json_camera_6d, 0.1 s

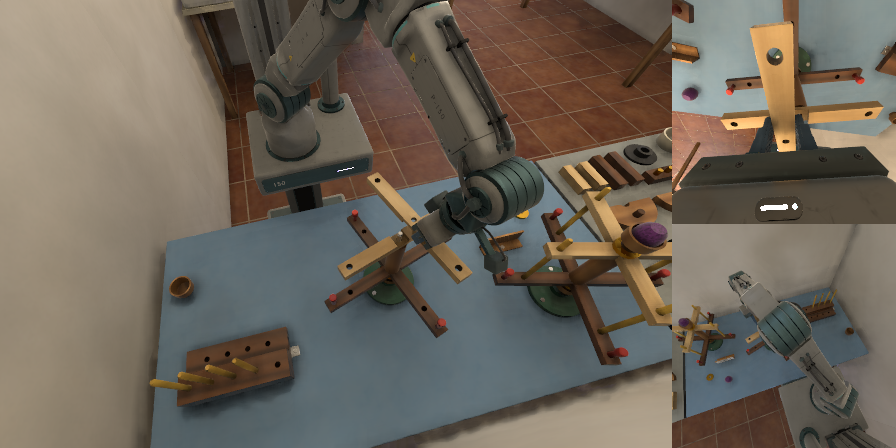R 176 18 584, -13 27 95, -85 46 -25, 29. Base. Camera 799, -5 -53 -84
{"arm": {"position": [0.176, 0.018, 0.584], "rotation": [0.505, 0.847, -0.168, -0.853, 0.460, -0.246], "gripper": 0.029}, "base": [0.000, 0.000, 0.000]}

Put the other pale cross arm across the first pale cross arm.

{"arm": {"position": [0.172, 0.020, 0.584], "rotation": [0.505, 0.847, -0.167, -0.853, 0.460, -0.246], "gripper": 0.000}, "base": [0.000, 0.000, 0.000]}
